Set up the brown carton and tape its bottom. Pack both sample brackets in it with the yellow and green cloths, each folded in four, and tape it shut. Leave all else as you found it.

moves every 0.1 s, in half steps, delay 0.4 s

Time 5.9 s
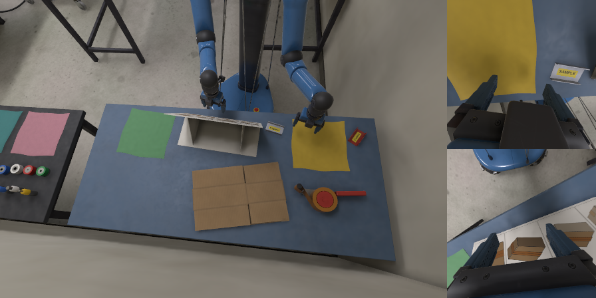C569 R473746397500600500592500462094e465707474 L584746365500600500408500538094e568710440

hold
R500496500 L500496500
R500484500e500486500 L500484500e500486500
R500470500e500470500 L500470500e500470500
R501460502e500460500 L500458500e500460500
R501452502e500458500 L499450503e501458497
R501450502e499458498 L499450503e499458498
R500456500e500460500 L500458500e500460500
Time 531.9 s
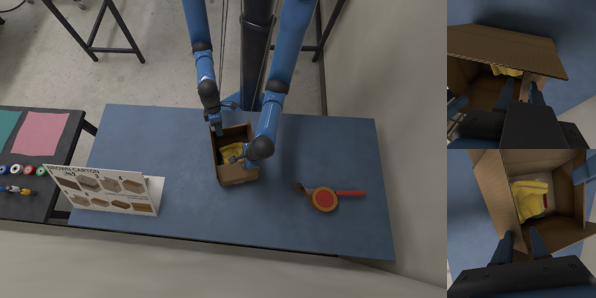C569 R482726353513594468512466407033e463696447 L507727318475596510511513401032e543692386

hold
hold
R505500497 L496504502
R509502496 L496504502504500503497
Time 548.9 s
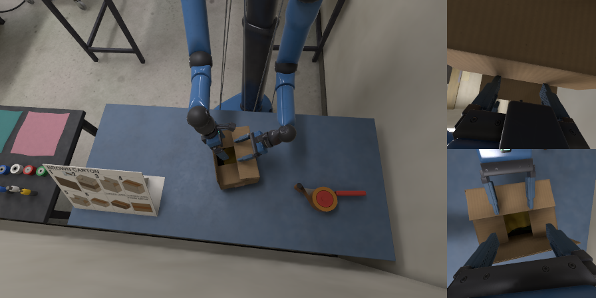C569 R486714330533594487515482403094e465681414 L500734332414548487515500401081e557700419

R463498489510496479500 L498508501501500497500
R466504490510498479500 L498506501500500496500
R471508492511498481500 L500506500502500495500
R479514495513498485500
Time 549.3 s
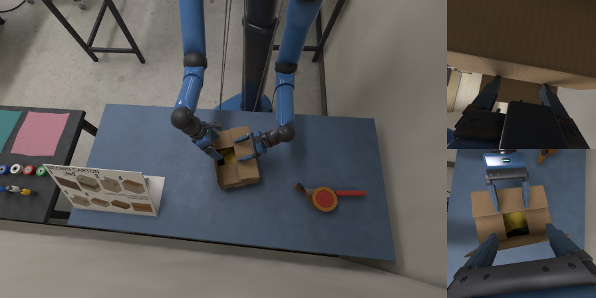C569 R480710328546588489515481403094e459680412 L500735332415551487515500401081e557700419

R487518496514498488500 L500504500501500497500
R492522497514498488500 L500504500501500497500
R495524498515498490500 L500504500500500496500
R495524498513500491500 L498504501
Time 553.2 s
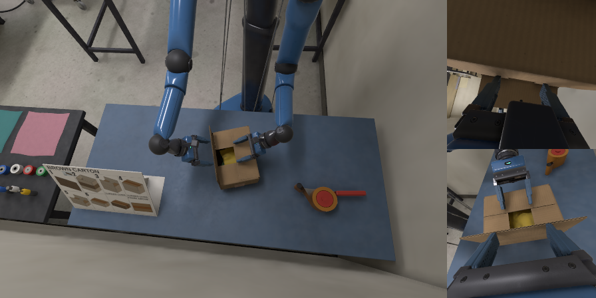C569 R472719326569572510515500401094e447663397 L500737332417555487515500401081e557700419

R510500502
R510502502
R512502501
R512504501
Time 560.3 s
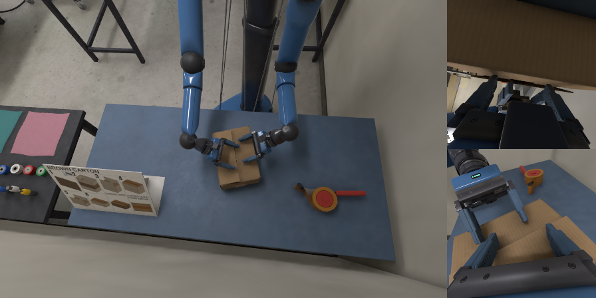C569 R500735325583553484481500402094e457679411 L506737334418555487515500401094e557700420

hold
hold
R500504500
hold
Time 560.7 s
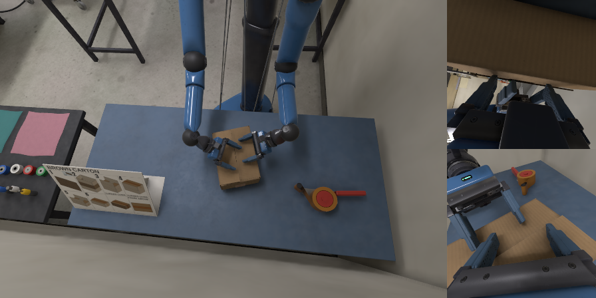C569 R501736324581553475471500404094e458682415 L506737333418555487515500401094e557700420

Re499514503 Le500512500
Re501524506 L500504500e501520502
R500504500e501528506 Le501524502
Re501530506 Le500524500
Re501534506 Le500530500
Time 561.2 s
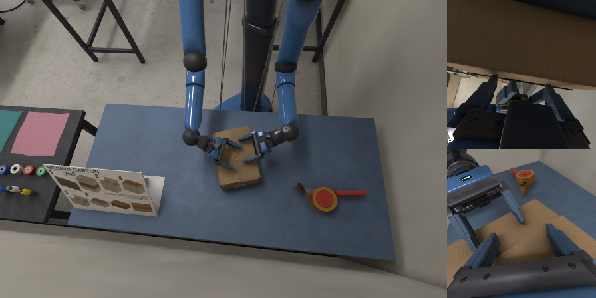C569 R501736324581552475470500405094e458682415 L506737334418555487515500401094e557700420

R500502500e501538506 Le500534500
Re501540506 Le501536497
Re500542504 Le500538496
Re500542504 Le500540496
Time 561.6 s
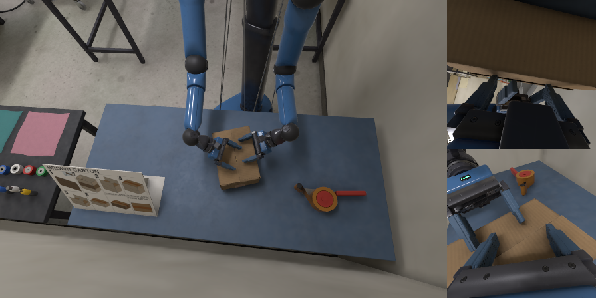C569 R501737324581553475470500405094e459688417 L506737334418555487515500401094e557705421

Re499542503 Le499540494
Re500540500 Le501540493
Re500540500 Le501540493
Re499540498 Le500540491
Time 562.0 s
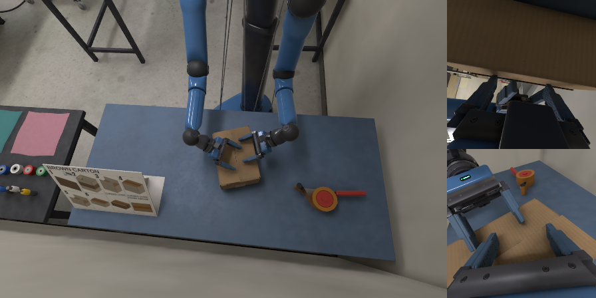C569 R501737324581553475470500405094e459698418 L506737334418555487515500401094e557713420

Re499538498 Le499540489
Re500538496 Le501540488
Re500534496 Le500538487
Re500530496 Le499532489
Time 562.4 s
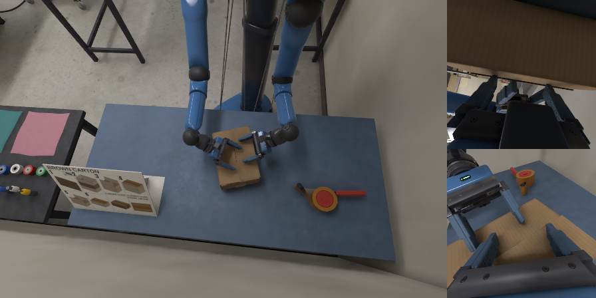C569 R501737324581553475470500405094e459707419 L506737334418555487515500401094e557722419

Re500524496 L500506500e500526491
Re500520496 L500506500e500522491
Le501516493
R500504500
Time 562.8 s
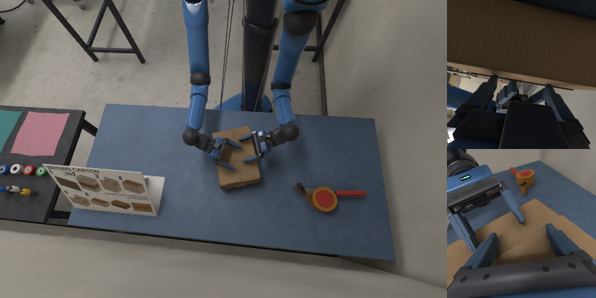C569 R501737324581553475470500405094e459716418 L506737334418555487515500401094e557731416

Re500506500 Le499506498
hold
hold
R499504498
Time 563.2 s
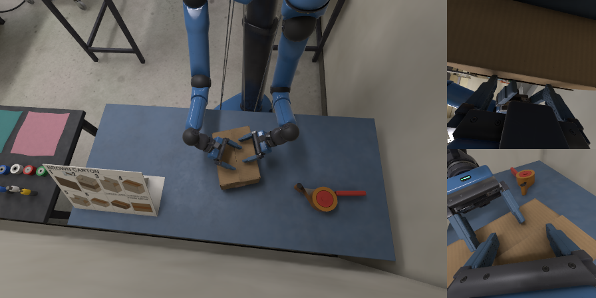C569 R501736324581553475470500405094e459720417 L506737334418555487515500401094e557736414

hold
hold
R500506500
R500510500
R500514500
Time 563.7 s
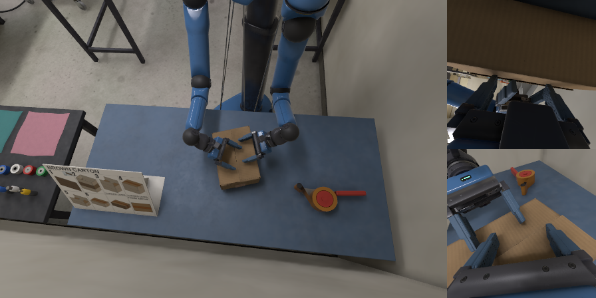C569 R501737324581553475470500405094e459721417 L506737334418555487515500401094e557737414

R500512500
R498514501
hold
R499516498
hold
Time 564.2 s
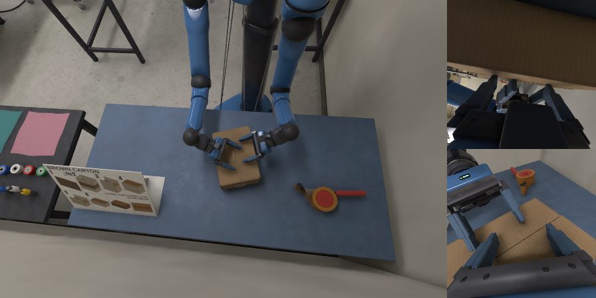C569 R501737324581552475470500404094e459721417 L506737334418555487515500401094e557737414

hold
hold
R498518501 L501502497
L501498497
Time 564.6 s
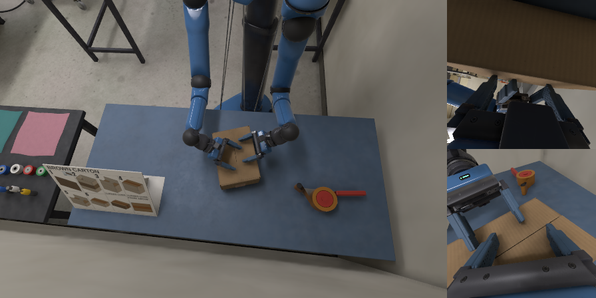C569 R501737324582552475470500404094e458721417 L506737334418555487515500401094e557737414

L503490496
R500518500 L505482497
L513476500
L523474502500500500496
L535476498499500498500
L546480493498500496493
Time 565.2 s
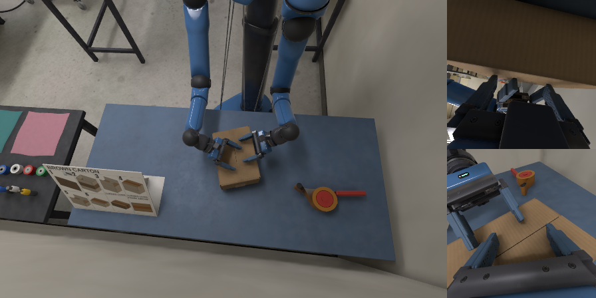C569 R501737324582551475470500404094e458721417 L506737334418556487515500401094e557737414

L552492478496498493500
L557504462495496489490
L559516444492494484500
L562524431490494480496
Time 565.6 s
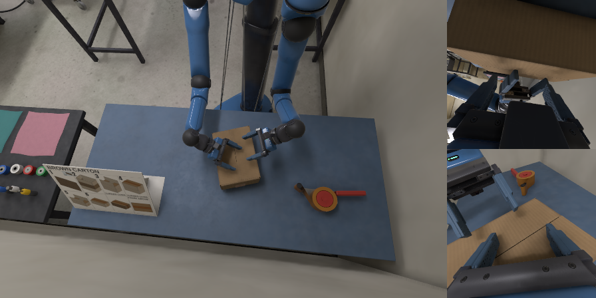C569 R501737324582551475470500404094e458721417 L511731334418556487515499401094e557737411

L564526427489494479500
L569526427490494476496
L571524433491494473500
L577522435491494473497
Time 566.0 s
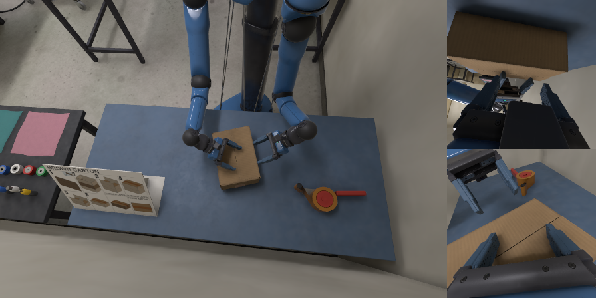C569 R501737324582551475470500404094e458721417 L524731326423562482518493402083e559736404

L580522440494496474500
L583520443496496473496
L588516447496496470500
L590516453499498471496
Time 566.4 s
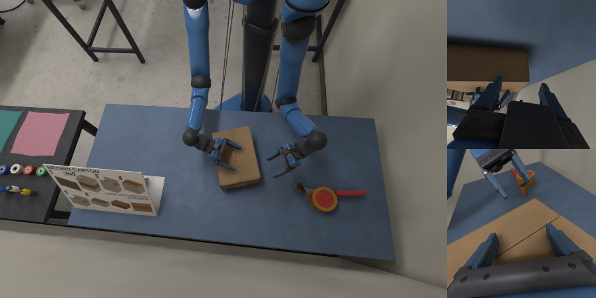C569 R501737324582551475470500404094e458721417 L539736310436572473520482404075e562733393

L591514459504500471500
L592514465505500470496
L593512471508500471500
L592512478511500472496
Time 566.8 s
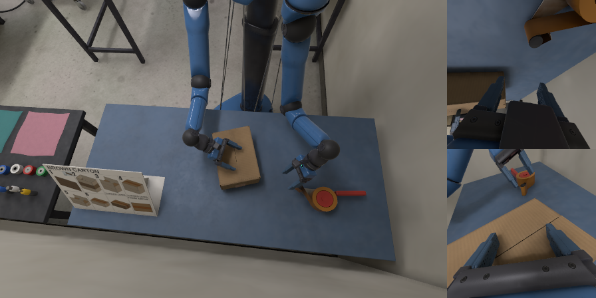C569 R501737324582551475470500404094e458721417 L557740297453582468518473405068e566730383

L589512482513502476500
L585512487516502479497
L580514494517502480500
L572514497516504483497
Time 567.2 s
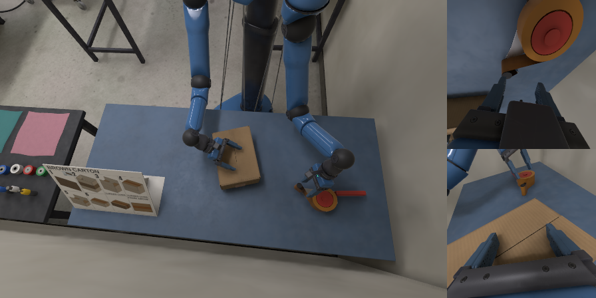C569 R501737324582551475470500404094e458721417 L578743289471591471511474404060e572724374

L569514499517506485500
L564514504517504485500
L555514504516504487500
L546512502513504491500
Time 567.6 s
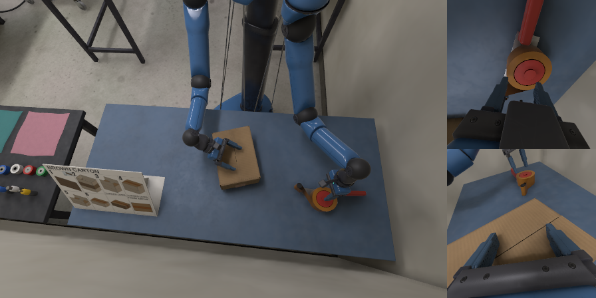C569 R501737324582551475470500404094e458721417 L597745286487598482506483402053e577718365

L534508501510502493500
L522504500506500495497
hold
hold
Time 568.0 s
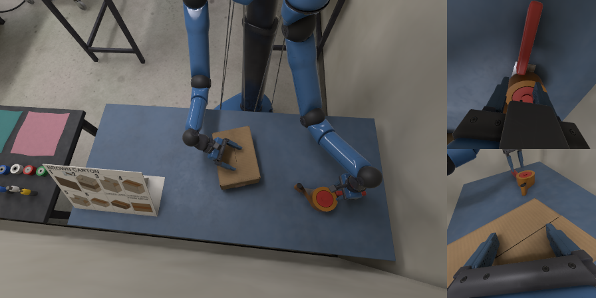C569 R501737324582551475470500404094e458721417 L611748286497600495501495400050e582711360

hold
hold
L501502497
hold
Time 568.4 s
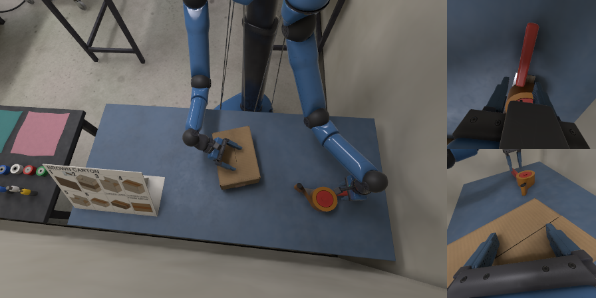C569 R501737324582551475470500404094e458721417 L617749287500600500500500400047e584708357

hold
hold
hold
hold
L498504496
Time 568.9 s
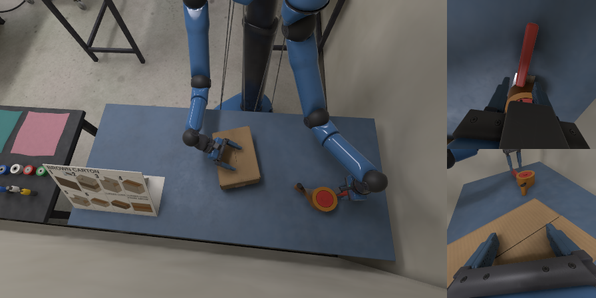C569 R501737324582551475470500404094e458721417 L617749287501600500500500400047e584708357

L499504494
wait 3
L500506500
L498512501
L498522501
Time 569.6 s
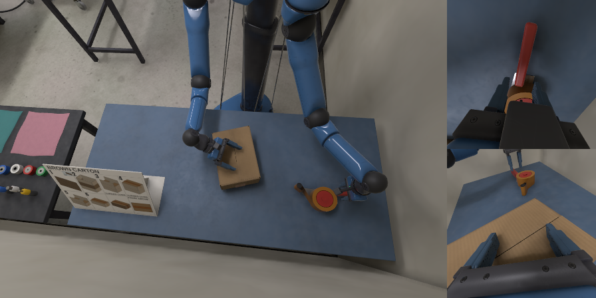C569 R501737324582551475470500404094e458721417 L617750286501600500500500400047e584708357

L500528500500502500500
L500532500
L498532501
L498530501
L500526500
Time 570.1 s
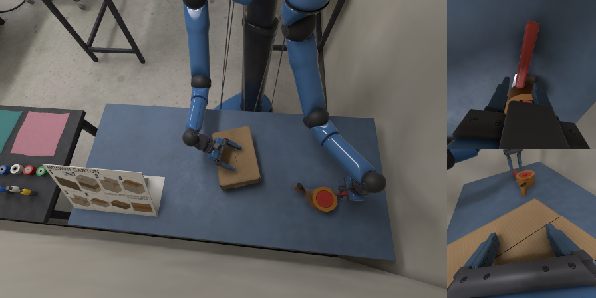C569 R501737324582551475470500404094e458721417 L616752287501600500500500400047e584709358

L501522497
L499520498
L499518498
L499516498
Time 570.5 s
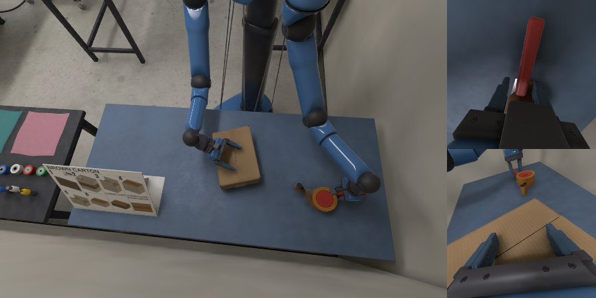C569 R501737324582551475470500404094e458721417 L616759287501600500499500400047e583710359

L501512497
L501510497
hold
L499502498
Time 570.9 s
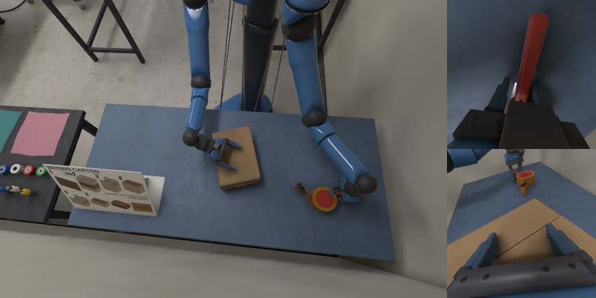C569 R501737324582551475470500404094e458721417 L616763287501600500499500400047e583711360

hold
hold
L499500498501500502460
L499502498501500502460
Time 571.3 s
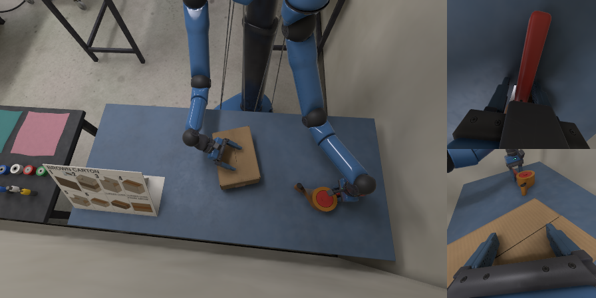C569 R501737324582551475470500404094e458721417 L616765287501600500499500400047e583711360

L499502498500500500460
L499502498500500500460
L499500498500500500471
hold
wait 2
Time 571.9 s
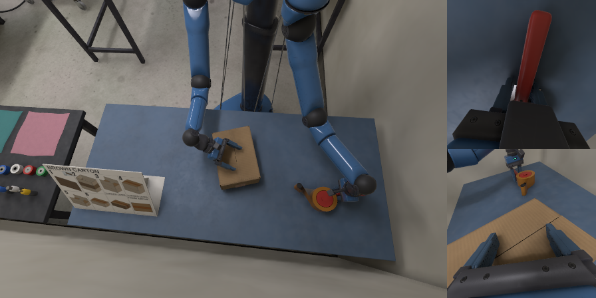C569 R501737324582551475470500404094e458721417 L616765287500600500499500400029e583711360

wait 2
L501498497
L501496497
L499490498
L497484499
L496476502498502501500
L496466502494504501500
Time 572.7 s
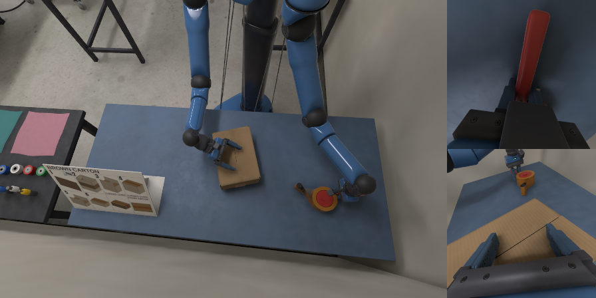C569 R501737324582551475470500404094e458721417 L616765287500600500499500400026e583711360

L494458505492506502500
L491456509490508503500
L489456510487510502500
L487458513485512501500
